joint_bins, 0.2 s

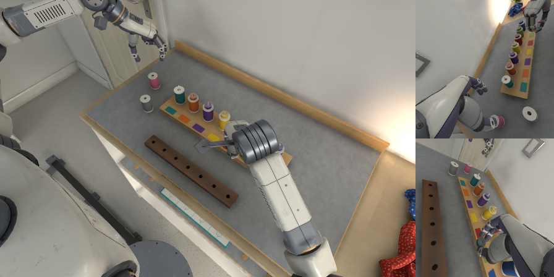R joints 52 37 -45 122 58 -86 20, 482 -82 94, 0 0 -100, 71 70 0, 17, tips 15 30 124, 24 64 125, 6 61 125, -10 40 61, -21 40 55. L joints 104 68 -93 97 106 -63 -15, 559 312 182, -1 0 -100, -73 68 1, 63, tips 15 -8 125, 23 -85 126, 7 -86 125, -10 -40 66, -22 -39 60. Torso joints 651. Camera 167 -262 672, 43 37 -82, 63 -78 -2

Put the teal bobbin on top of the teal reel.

142 102 117 112 118 121 136 7 128 128 128 128 128 128 128 128 128 128 128 127 128 128 127 130 135 135 117 137 115 109 166 128 128 128 128 128 128 128 128 128 128 128 128 128 128 128 128
